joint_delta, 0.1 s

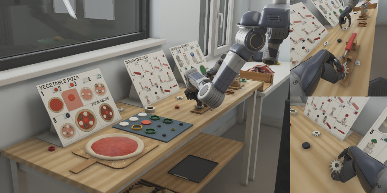R joints 64 52 -79 54 92 -55 -37, 543 -343 30, -11 33 -94, 95 30 0, 35, tips 15 12 124, 15 81 126, 7 43 74, -10 40 66, -21 39 59. L joints 49 37 -92 92 58 -54 -1, 417 8 54, -25 -23 -94, -72 70 1, 16, tips 16 -24 125, 15 -65 125, 7 -44 66, -10 -42 59, -21 -41 54. Torso joints 708. Base. Camera -451 1774 713, 55 -78 -31, -82 -57 0

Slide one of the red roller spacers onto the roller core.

R483490510471504510477501t500501500i500500500m500500500r500500500l500500500 L501500499502499499501507t500505500i500493500m500500501r500501501l500500501 B500500500
